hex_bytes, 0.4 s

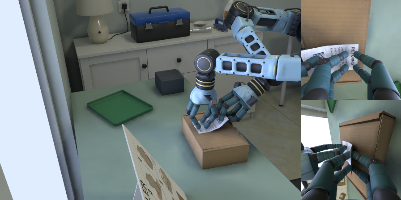R 209 560 929, -79 60 -15, 59 80 12, 0, tips 18 -4 131, 19 7 130, -19 7 130, -19 -4 130. L 137 573 915, -9 100 -1, -98 -9 -19, 10, tips 19 13 131, 19 -13 131, -19 -13 131, -19 13 131. Base. Camera 661, -3 46 89, 100 6 0

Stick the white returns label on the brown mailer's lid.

7FE8017FB800800800FFF8008008008008008008008008008008008008067F1865800800800E7F800800800800800800800800800800800800800800800
